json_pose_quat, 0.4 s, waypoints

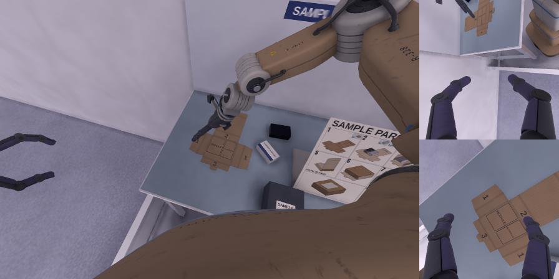R 435 -139 122, 28 24 -93, 28 -95 -16, 126, tips 0 -74 146, 0 74 147. L 382 317 270, 33 -62 -71, -67 38 -64, 70, tips 0 44 147, 0 -43 147. Base. Head -18 57. Camera 82 -19 643, 51 -17 -84, -31 -95 0
{"right": {"position": [0.435, -0.139, 0.122], "rotation": [0.101, -0.974, -0.130, -0.155], "gripper": 0.126, "thumb": [0.000, -0.074, 0.146], "index": [0.000, 0.074, 0.147]}, "left": {"position": [0.382, 0.317, 0.270], "rotation": [0.015, -0.407, 0.831, -0.378], "gripper": 0.070, "thumb": [0.000, 0.044, 0.147], "index": [0.000, -0.043, 0.147]}, "base": [0.000, 0.000, 0.000], "head": [-0.313, 0.996]}

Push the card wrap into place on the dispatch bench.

{"right": {"position": [0.419, -0.173, 0.058], "rotation": [0.007, -0.984, -0.047, -0.174]}, "left": {"position": [0.398, 0.216, 0.215], "rotation": [0.041, -0.219, 0.889, -0.399]}, "head": [-0.310, 0.995]}
